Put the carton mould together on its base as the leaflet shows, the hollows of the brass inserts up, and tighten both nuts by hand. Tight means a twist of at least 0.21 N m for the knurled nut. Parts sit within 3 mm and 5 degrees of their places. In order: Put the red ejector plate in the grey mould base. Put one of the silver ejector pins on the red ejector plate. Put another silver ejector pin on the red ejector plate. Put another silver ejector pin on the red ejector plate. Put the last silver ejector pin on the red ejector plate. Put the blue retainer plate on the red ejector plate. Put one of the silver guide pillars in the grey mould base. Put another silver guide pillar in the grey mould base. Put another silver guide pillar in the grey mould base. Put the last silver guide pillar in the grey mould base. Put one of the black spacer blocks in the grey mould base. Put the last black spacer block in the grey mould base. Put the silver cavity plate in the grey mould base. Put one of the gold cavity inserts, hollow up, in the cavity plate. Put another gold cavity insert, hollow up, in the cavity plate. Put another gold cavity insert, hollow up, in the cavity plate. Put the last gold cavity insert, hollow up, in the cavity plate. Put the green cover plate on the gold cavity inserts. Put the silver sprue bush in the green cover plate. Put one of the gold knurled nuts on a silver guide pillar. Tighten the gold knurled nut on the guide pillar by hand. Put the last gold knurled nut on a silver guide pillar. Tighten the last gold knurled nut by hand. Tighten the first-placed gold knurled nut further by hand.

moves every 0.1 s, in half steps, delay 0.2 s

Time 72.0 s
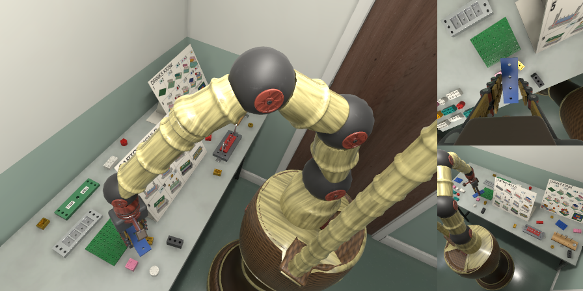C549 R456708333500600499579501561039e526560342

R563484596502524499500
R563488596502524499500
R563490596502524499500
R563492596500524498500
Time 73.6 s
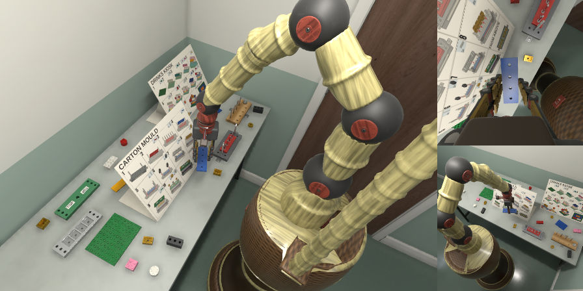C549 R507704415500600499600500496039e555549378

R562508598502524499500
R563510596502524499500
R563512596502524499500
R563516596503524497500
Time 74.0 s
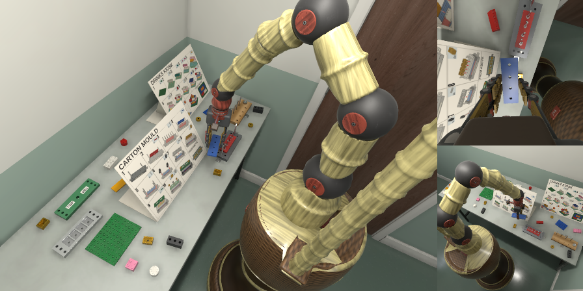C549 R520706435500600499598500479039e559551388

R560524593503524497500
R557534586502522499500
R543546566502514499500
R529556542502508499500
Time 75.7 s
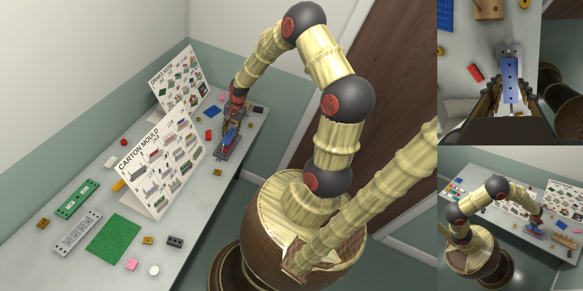C549 R539724466501600500589499455039e562567414

hold
R501502496
R501506496
R501506496
R500502498
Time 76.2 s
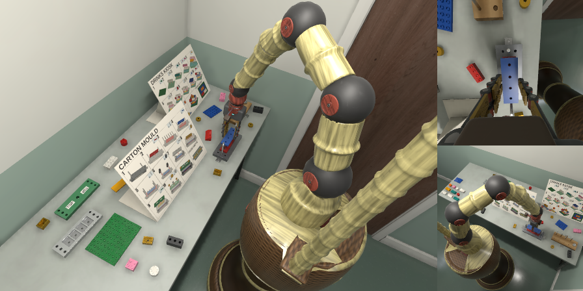C549 R539725465501600500589499455039e561567414

R500500498
R500500498
R500502498
R500502498
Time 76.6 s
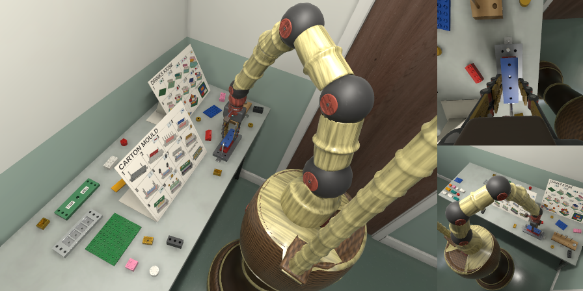C549 R539727465501600500589499455039e561568415

R500502498
R500500498
hold
hold
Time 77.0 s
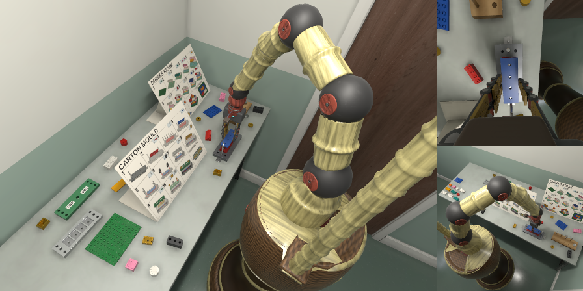C549 R539728465501600500589499455039e561569415

R501504496
R499514496
R499522498
R500522498502500499500
R501520496
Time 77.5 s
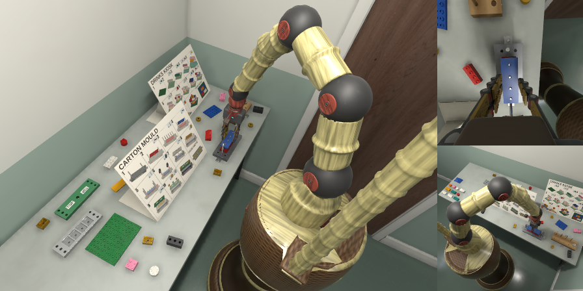C549 R539730465501600500589499455039e560571416

R501516496
R501508496
R500502498
R500500498500500500500
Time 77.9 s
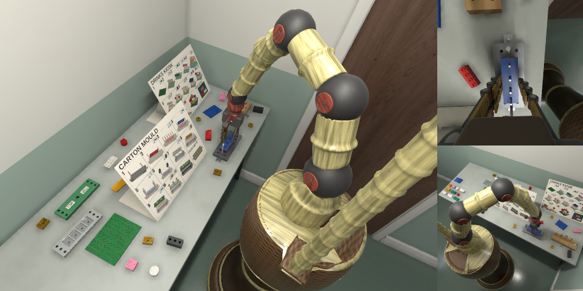C549 R538735465502600501589499455039e559574418

hold
hold
R500500498502500499512
hold
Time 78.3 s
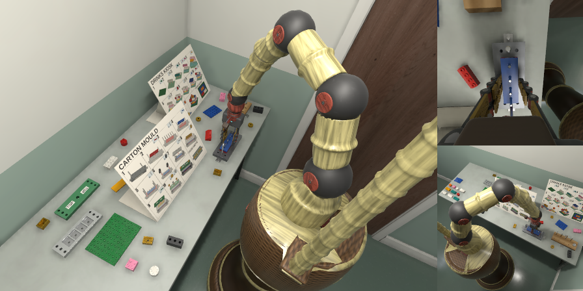C549 R538736465501600500589499455039e559575419

hold
hold
hold
hold
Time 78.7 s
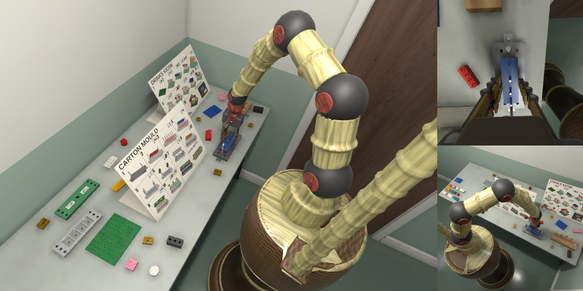C549 R538736465501600500590499455039e559575419

R501496496500500500500
hold
hold
hold
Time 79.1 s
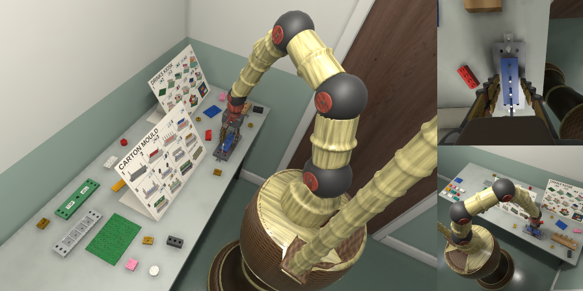C549 R538736465501600500589499455052e559575419

R500474500
R501448504500498500467
R502420517500490500500
R506410532500480500500
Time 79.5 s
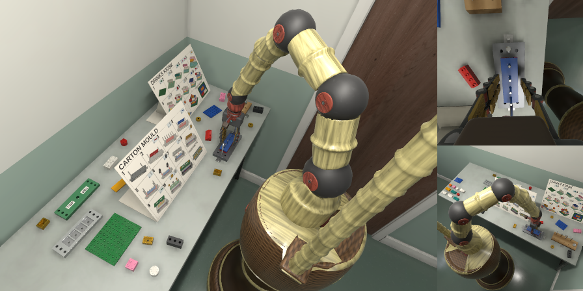C549 R538731466501600500590499456052e560571417

R508416562500474500500
R509434582500470500500
R509458597498470500500
R509478605500470500500
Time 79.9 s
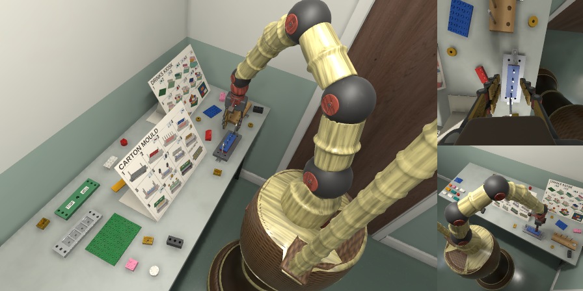C549 R540716475501600501595500470046e563565414

R511492608500470500500
R511498606502470500500
R513508600502472500500
R511520589502474500500
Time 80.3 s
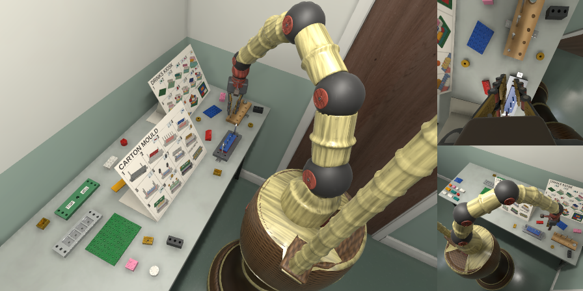C549 R541712499500600499600499492019e565570424

R507528564502480500500
R504530536504488501500
R501518511
hold
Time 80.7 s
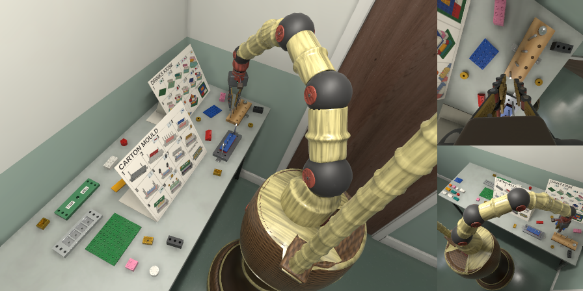C549 R543718516500600499600500509019e566582435

hold
hold
R500522498
R499542498
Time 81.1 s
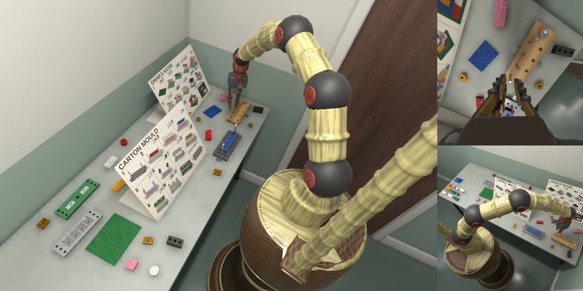C549 R543719517500600500600500510019e566584437

R499546496
R500530500500500498500
R501514496
hold
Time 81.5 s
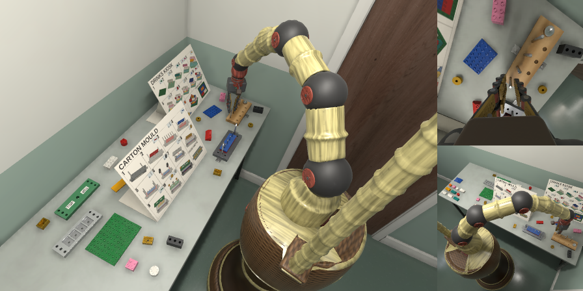C549 R543728517500600500600500510019e565589439

R501496496
R501496496500500500482
hold
R500496498
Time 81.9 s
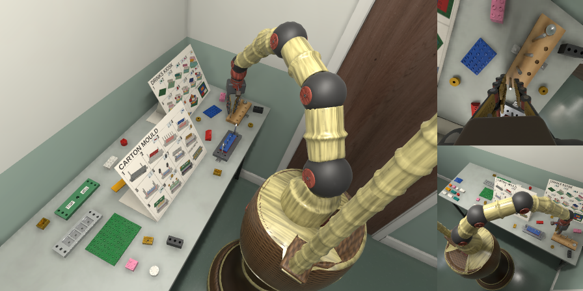C549 R543729517501600500600499510019e564590440

hold
hold
hold
hold
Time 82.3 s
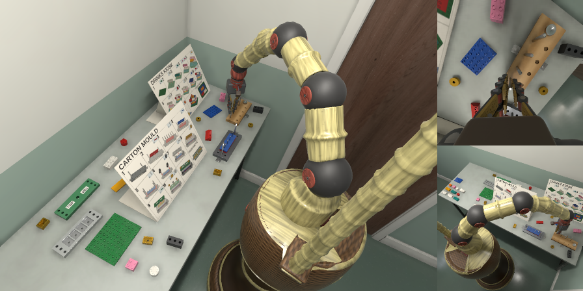C549 R543729517501600500600499510008e564590440

hold
hold
hold
hold
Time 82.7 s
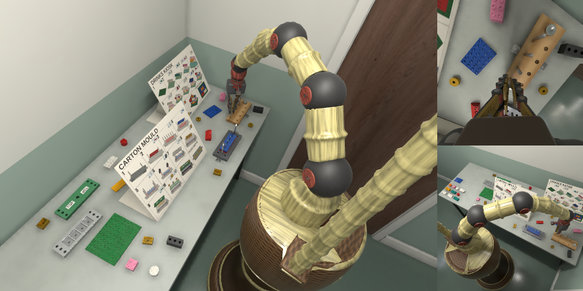C549 R543729517501600500600499510007e564590440

hold
hold
R501494496
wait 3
R500474498
R499452494
R495432480502496500500
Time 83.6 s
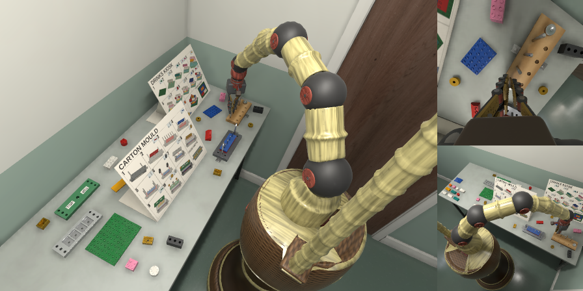C549 R543729517501600500600499510007e564590440

R490430458500490500500
R483444434500486500500
R476468414498486500500
R473488401498484500500
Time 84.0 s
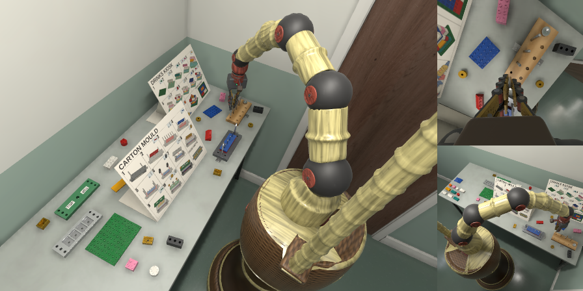C549 R542717513501600501599499513007e565580433

R471494398498484500500
R471496398498484501500
R471496398498484501500
R474496397498484500500
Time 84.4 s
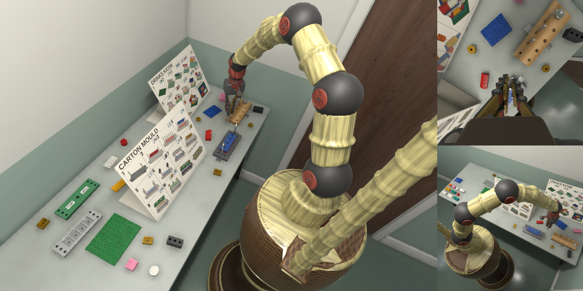C549 R536713490501600501597499526007e562568419

R474496397498484500500
R471500398498482500500
R473504401498484501500
R477518416498486501500
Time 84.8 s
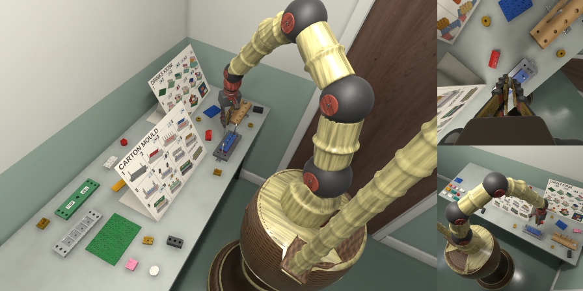C549 R531713471501600501593499536007e560563411

R483534434498488501500
R491542463498492500500
R497536487
R501520496
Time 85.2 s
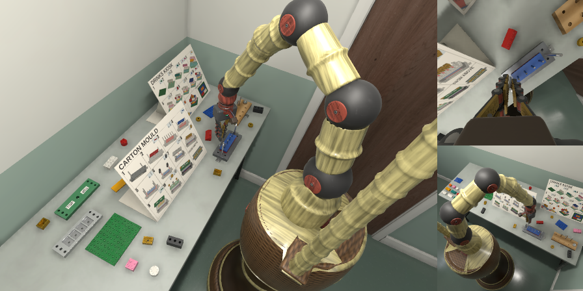C549 R525718453501600500589499546007e556561404

hold
hold
hold
hold
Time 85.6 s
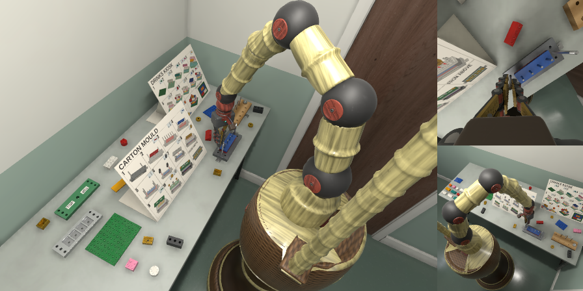C549 R525723452501600500588499547007e554564406

R500498500
R500498502
hold
hold
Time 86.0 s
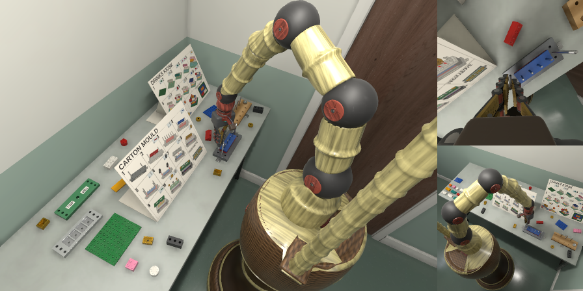C549 R525723452501600500588499547007e554564406

hold
R503500497
R503506497
R502506499
R500504498
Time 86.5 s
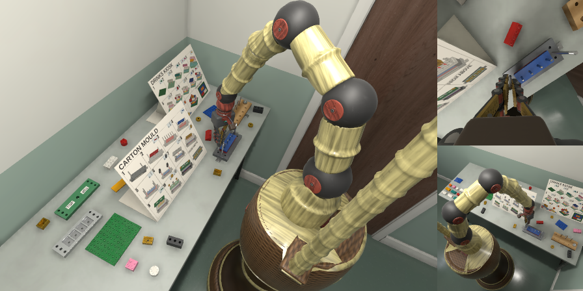C549 R525723452501600500588499547007e554565406

R500502498
R501502496
R500502498
R500504498
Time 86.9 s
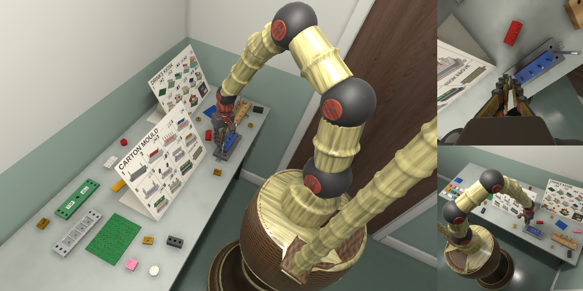C549 R525725452501600500588499547007e554566407

hold
R503502497
hold
hold
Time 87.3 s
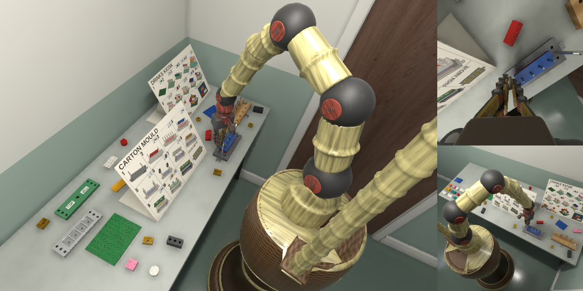C549 R525726452501600500588499547007e553567407

R500498498500500500500
hold
hold
R500502498
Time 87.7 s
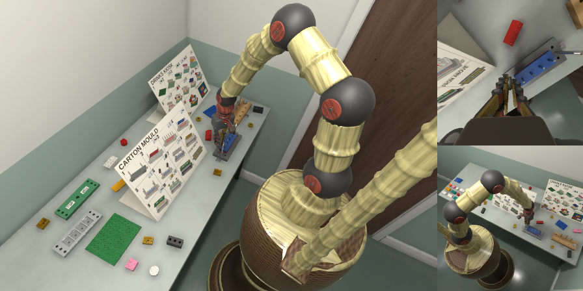C549 R525727452501600500588499547007e553567407

R500508498
R500508498
R500504498
hold
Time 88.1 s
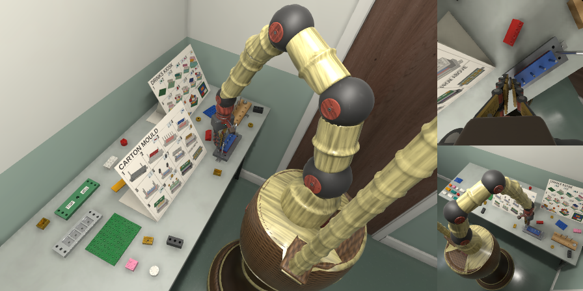C549 R525728452501600500588499547007e553568408

R503498497
hold
hold
hold
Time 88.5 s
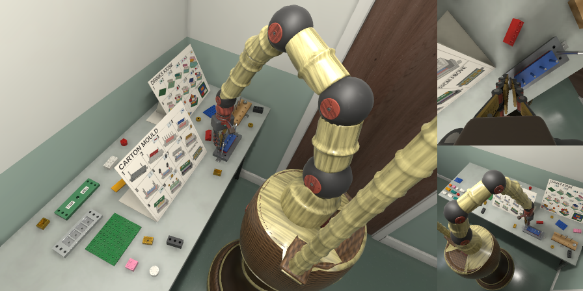C549 R525729452501600500588499547007e552568409

R500498498500500500500
R500498498500500500510
hold
hold
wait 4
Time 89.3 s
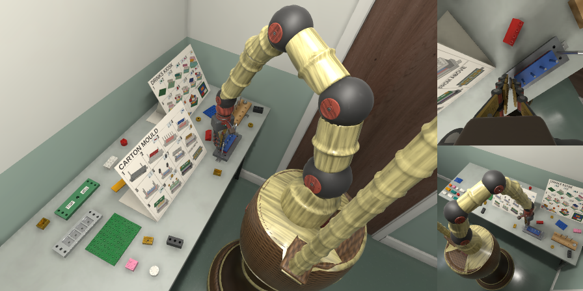C549 R525729452501600500588500547010e552568409

hold
hold
hold
R500474498
R502452500
